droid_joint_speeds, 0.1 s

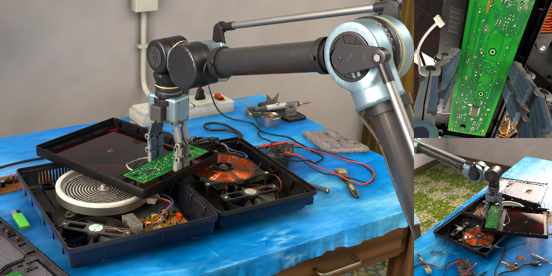R joints -42 33 106 -1 90 78, 857 531 102, 1 -1 -100, -59 -81 1, 65. Camera -644 451 772, 92 -1 -38, 1 -100 4

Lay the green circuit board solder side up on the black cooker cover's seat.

[0.00, 0.03, 0.07, 0.00, 0.00, 0.00, 0.54]
